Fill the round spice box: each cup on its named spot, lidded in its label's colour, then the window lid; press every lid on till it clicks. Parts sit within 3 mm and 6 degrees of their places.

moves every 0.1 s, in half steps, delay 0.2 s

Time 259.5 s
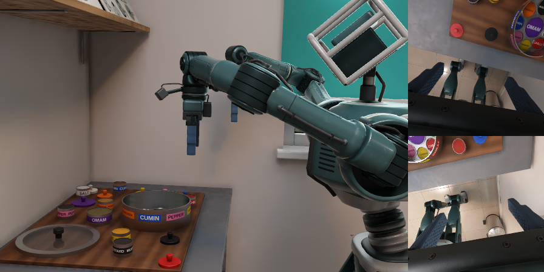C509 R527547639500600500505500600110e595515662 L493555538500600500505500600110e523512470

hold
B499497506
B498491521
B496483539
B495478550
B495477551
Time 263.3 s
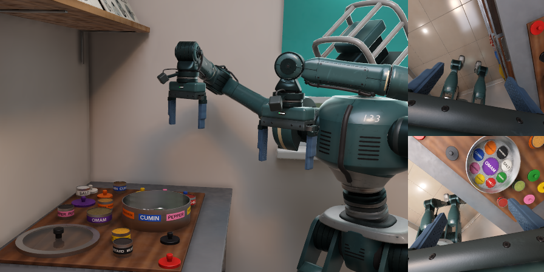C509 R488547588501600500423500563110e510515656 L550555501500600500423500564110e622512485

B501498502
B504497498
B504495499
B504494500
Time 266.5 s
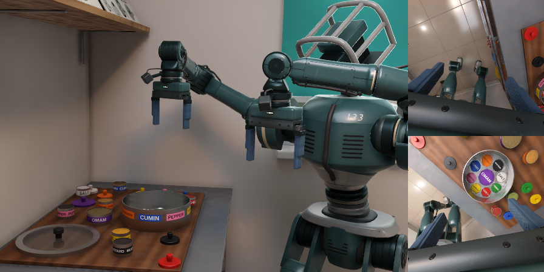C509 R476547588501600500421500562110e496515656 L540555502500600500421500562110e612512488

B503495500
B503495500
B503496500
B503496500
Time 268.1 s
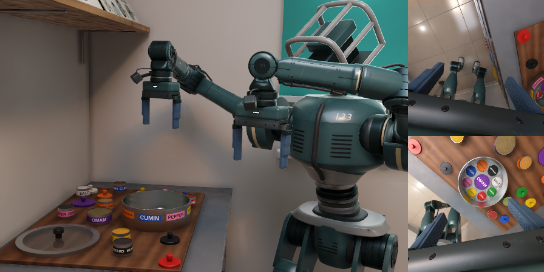C509 R469547588501600500421500562110e489515657 L533555503500600500421500562110e605512489

hold
hold
hold
hold
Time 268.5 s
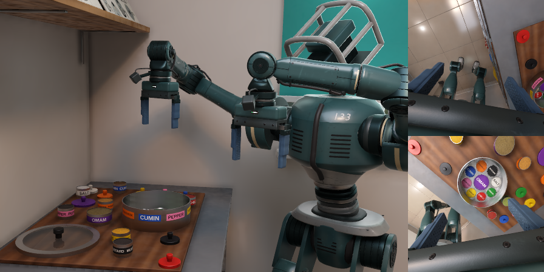C509 R468547588501600500421500562110e489515657 L532555503500600500421500562110e604512489

B501499500
B502498500
hold
hold
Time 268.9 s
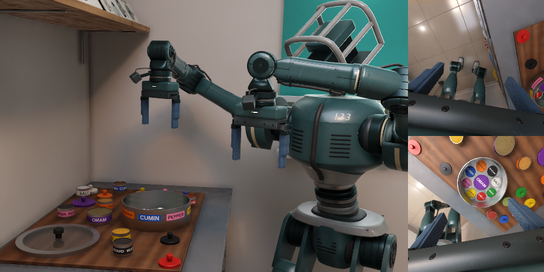C509 R467547588501600500421500562110e488515657 L532555503500600500421500562110e604512489

hold
hold
hold
hold
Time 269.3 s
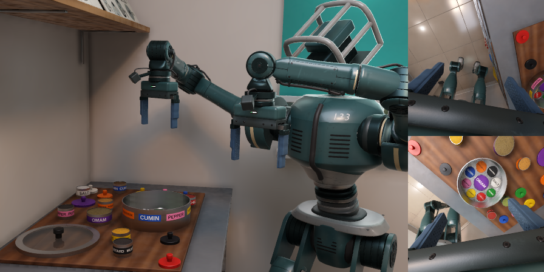C509 R467547588501600500421500562110e488515657 L531555503500600500421500562110e604512489

hold
R497502503500504500500
R493506508498510499500
R489510515496516500500e502516516
R486514518494520500500e504520521
R484518519494524498500e502524520
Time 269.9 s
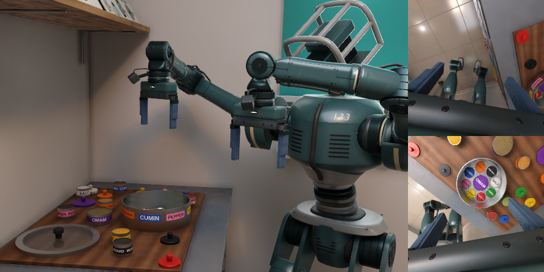C509 R466548590501600499424501565110e488517659 L531555503500600500421500562110e604512489

R481522520494528498500e500534522
R482528518493532497500e500538522
R482534517491534496500e500544522
R485538511491534494500e499548519
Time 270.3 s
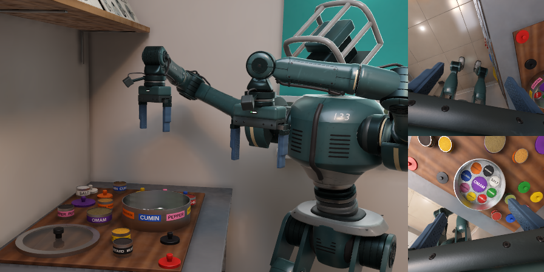C509 R462552594501600494439505579110e488524663 L531555503500600500421500562110e604512489

R485544505492536493500e494554510
R489548495490536492500e490558503
R493550484491532490500e488560497
R500552474493528491500e484556487
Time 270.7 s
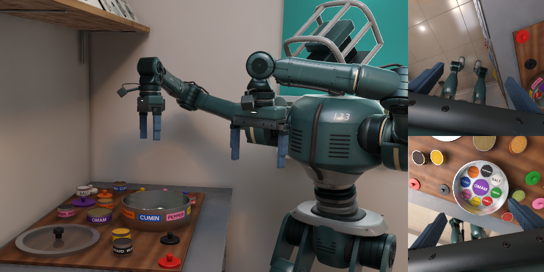C509 R459561596504599487463514592110e487536666 L531555503500600500421500562110e604512489

R506552464496522490500e484556481 Le500502500
R513550453496516488500e478556469
R519546443497510490500e475546460
R525546439499504491500e477536456
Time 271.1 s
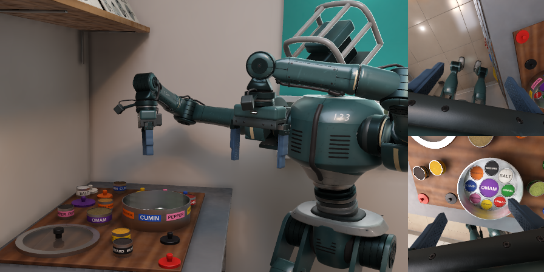C509 R459572590508598481483520596110e483549662 L531555503500600500421500562110e604512489

R530536437503500493500e477530452
R535530436504496495500e476520447
R536524437505492498500e478514443
R535520441506492500500e480506444
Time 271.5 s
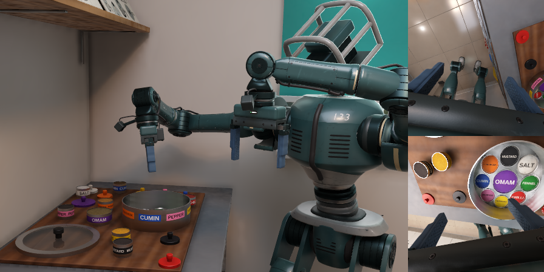C509 R465581576515597482487520597110e478556651 L531555503500600500421500562110e604512489

R533516445507492503500e480496442
R531510450509492506500e482490443
R529506456510492508500e486484451
R524502462509492510500e488482454
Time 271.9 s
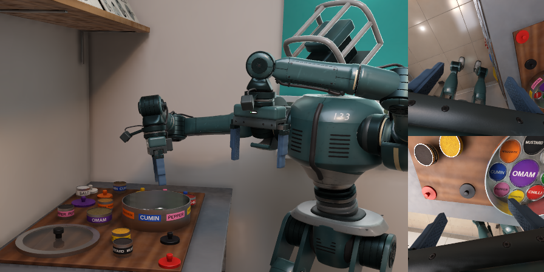C509 R472586564514598488481515597110e474556639 L531555503500600500421500562110e604513489

R520500467507494509500e491482458
R518500473507494509500e494482463
R514500477506494511500e495480470
R509498482504496510500e496482477
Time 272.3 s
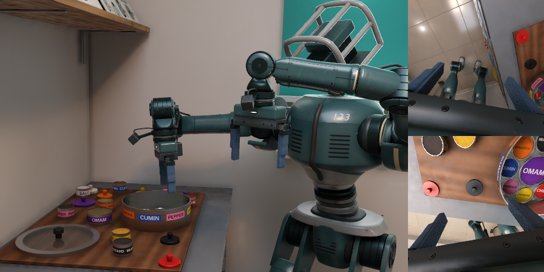C509 R477586556508600495476506597110e472552629 L531555503500600500421500562110e604512489

R507498488503498508500e498482480
R506498491504498506500e498488488
R502498494e499490493
Re500496500
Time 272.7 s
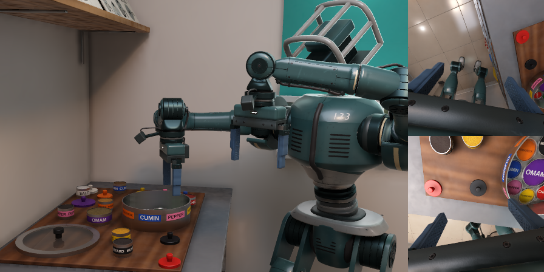C509 R479586552501600499472501596110e471548624 L531555503500600500421500562110e604512489

hold
hold
hold
R503504499500500500460
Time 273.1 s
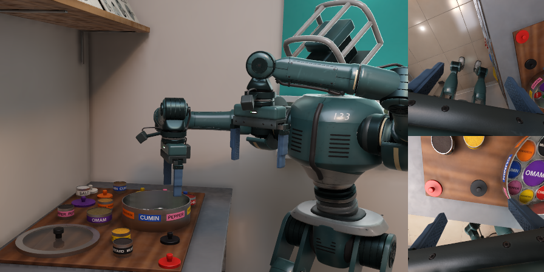C509 R479586552500600500472500596110e471547624 L531555503500600500421500562110e604512488

R503526499500500500460
R500552500500500500460
R500578500500500500460
R500592500500500500460
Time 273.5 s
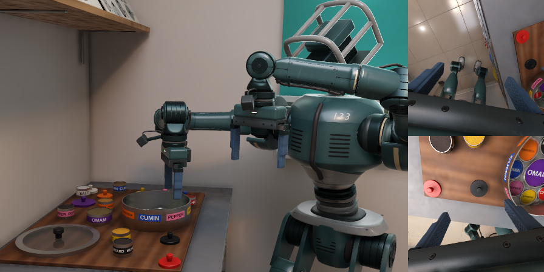C509 R480592551500600500472500596088e471549624 L531555503500600500421500562110e604512488

R500578500500500500460
R500552500500500500465
R502526501
hold
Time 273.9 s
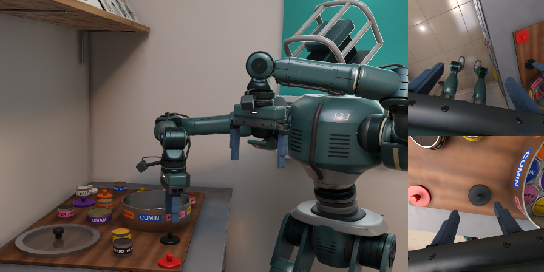C509 R479608551500600501472500596052e472555625 L531555503500600500421500562110e604512488

hold
hold
R494516504
R491534507
